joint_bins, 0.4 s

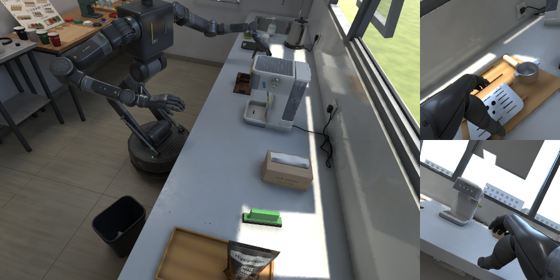R joints -38 67 17 118 12 10 59, 421 -330 919, 59 43 -68, 68 18 71, 70, tips 15 4 125, 21 90 125, 4 89 125, -12 89 121, -27 90 109. L joints 36 57 -7 58 76 -65 -21, 528 580 876, 7 -21 -98, -100 -5 -7, 96, tips 15 12 123, 21 -106 124, 4 -107 126, -13 -106 122, -28 -104 102. Torso joints 281. Base. Camera 962 -1074 1583, -31 66 -68, 87 48 7

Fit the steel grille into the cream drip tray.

128 128 128 128 128 128 128 187 128 128 128 128 128 128 128 128 128 128 128 128 128 128 128 135 127 126 117 128 126 116 255 128 128 128 128 128 128 128 128 128 128 128 128 128 128 128 128 128 128 128
